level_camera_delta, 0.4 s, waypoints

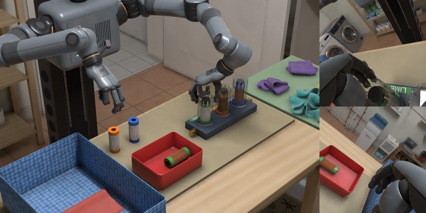R -162 912 1440, 0 100 0, 65 0 -76, 49, tips 17 14 123, 26 79 125, 6 80 125, -13 40 67. L 159 1012 1631, 0 100 -1, 100 0 -10, 50, tips 17 -12 124, 26 -79 125, 6 -78 125, -13 -42 57. Base. Camera 1990, 0 54 84, 100 1 0

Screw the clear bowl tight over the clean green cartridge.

R500500500t500500500i500500500r500500500 L502498500501564500485t501480497i499513498m500513497r500501501 B500500500
